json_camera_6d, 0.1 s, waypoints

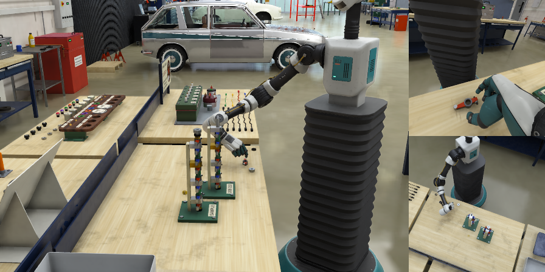R 188 93 2154, 37 70 62, 71 21 -67, 31, tips 15 15 124, 15 79 125, 6 44 74, -10 40 66, -22 39 60. Base. Camera 1587, -1 -95 -32
{"arm": {"position": [0.188, 0.093, 2.154], "rotation": [0.596, -0.684, 0.420, 0.714, 0.212, -0.668], "gripper": 0.031, "thumb": [0.015, 0.015, 0.124], "index": [0.015, 0.079, 0.125], "middle": [0.006, 0.044, 0.074], "ring": [-0.010, 0.040, 0.066], "little": [-0.022, 0.039, 0.060]}, "base": [0.000, 0.000, 0.000]}

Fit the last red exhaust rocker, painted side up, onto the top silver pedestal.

{"arm": {"position": [0.198, 0.099, 2.169], "rotation": [0.579, -0.686, 0.441, 0.737, 0.209, -0.643], "gripper": 0.031, "thumb": [0.015, 0.014, 0.124], "index": [0.015, 0.079, 0.126], "middle": [0.006, 0.044, 0.074], "ring": [-0.010, 0.040, 0.065], "little": [-0.021, 0.039, 0.060]}, "base": [0.000, 0.000, 0.000]}
